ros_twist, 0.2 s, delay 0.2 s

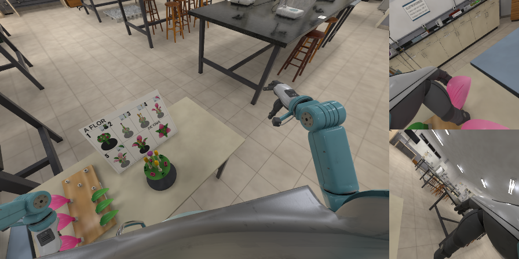R 442 -400 1146, 47 -9 -88, 87 -15 47, 96, tips 15 -12 123, 21 106 124, 4 106 125. L 170 476 849, -10 21 -97, 90 44 0, 74, tips 15 -3 124, 22 -91 125, 4 -91 125. Base. Head -13 53. Camera 95 -17 1537, 58 -13 -80, -23 -97 0

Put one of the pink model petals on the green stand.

right_twist: {linear: {x: 0.000, y: 0.000, z: 0.000}, angular: {x: 0.00, y: 0.00, z: 0.00}}
right_gripper: {position: 0.096}
right_thumb: {thumb_x: 0.000, thumb_y: 0.000, thumb_z: 0.000}
right_index: {index_x: 0.000, index_y: 0.000, index_z: 0.000}
right_middle: {middle_x: 0.000, middle_y: 0.000, middle_z: 0.000}
left_twist: {linear: {x: 0.000, y: 0.000, z: 0.000}, angular: {x: 0.00, y: 0.00, z: 0.00}}
left_gripper: {position: 0.060}
left_thumb: {thumb_x: 0.000, thumb_y: 0.005, thumb_z: 0.003}
left_index: {index_x: 0.000, index_y: 0.000, index_z: 0.000}
left_middle: {middle_x: 0.000, middle_y: 0.011, middle_z: 0.000}
cmd_vel: {linear: {x: 0.000, y: 0.000}, angular: {z: 0.00}}
head: {pan: 0.00, tilt: 0.00}
